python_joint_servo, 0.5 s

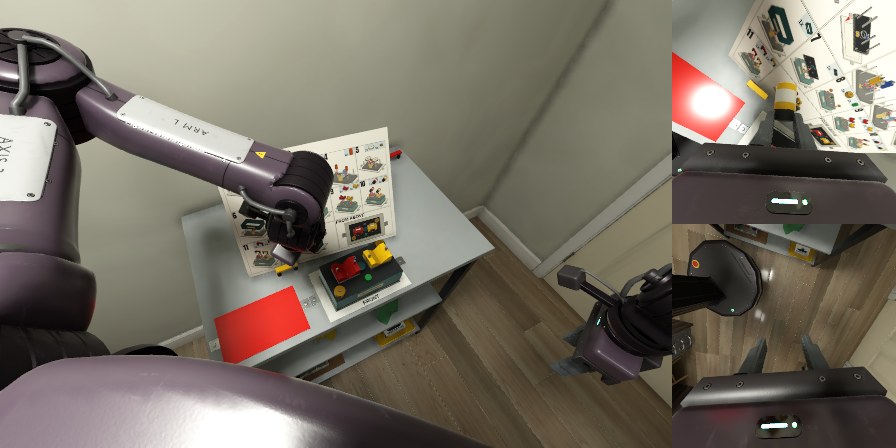R joints 115 77 -120 131 -82 0 79, 343 -302 191, 0 0 -100, 90 -44 0, 50. L joints 103 39 -117 127 -81 -29 78, 430 201 169, 40 23 -89, 91 -22 35, 26. Torso joints 838. Base. Head 17 53. Camera 126 21 690, 57 18 -80, 30 -95 0
right.servo_j([2.011, 1.342, -2.103, 2.286, -1.429, 0.006, 1.375])
right.gripper.move(0.050)
left.servo_j([1.791, 0.688, -2.048, 2.218, -1.416, -0.499, 1.357])
left.gripper.move(0.026)
torso.move(0.838)
base.move(0.000, 0.000, 0.000)
head.move(0.303, 0.929)

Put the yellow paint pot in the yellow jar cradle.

right.servo_j([2.009, 1.343, -2.105, 2.287, -1.426, 0.002, 1.375])
left.servo_j([1.977, 0.065, -2.212, 1.969, -1.289, -0.176, 1.294])
left.gripper.move(0.022)
torso.move(0.840)
